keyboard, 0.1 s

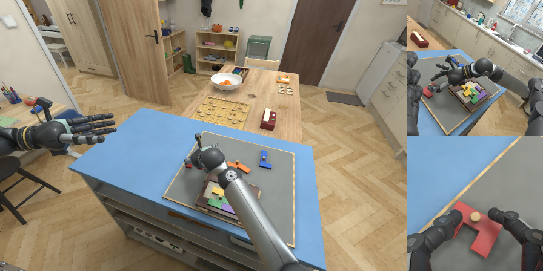R -33 577 528, -27 69 68, 91 -4 41, 30, tips 0 -24 145, 23 103 129, 0 23 146, -23 103 129. L -269 298 370, 96 7 28, 29 -35 -89, 126, tips 0 76 145, 23 -74 147, 0 -74 147, -23 -74 147. Camera 1493, 0 65 76, 100 0 0

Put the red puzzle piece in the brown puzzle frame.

R> f5 w1 x9 thumb 0 1 0 middle 0 -1 0
